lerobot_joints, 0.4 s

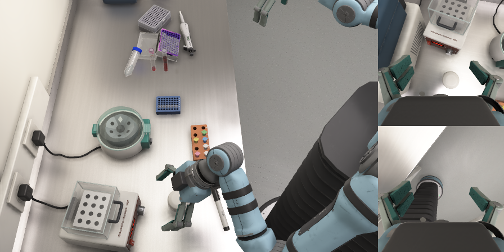R joints 69 0 46 0 -115 0, 552 -212 226, 0 0 -100, 0 -100 0, 120. L joints 3 42 123 9 -105 67, 369 458 151, 33 52 -79, 84 -54 0, 120. Torso joints 490. Camera 126 618 975, 36 -38 -85, -72 -69 0
{"right_j1.pos": 69.4, "right_j2.pos": 0.0, "right_j3.pos": 45.7, "right_j4.pos": 0.0, "right_j5.pos": -115.2, "right_j6.pos": 0.0, "right_grip.pos": 100, "left_j1.pos": 3.2, "left_j2.pos": 41.9, "left_j3.pos": 122.6, "left_j4.pos": 8.9, "left_j5.pos": -105.4, "left_j6.pos": 66.6, "left_grip.pos": 100, "t1.pos": 489.6}

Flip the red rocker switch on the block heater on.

{"done": true}
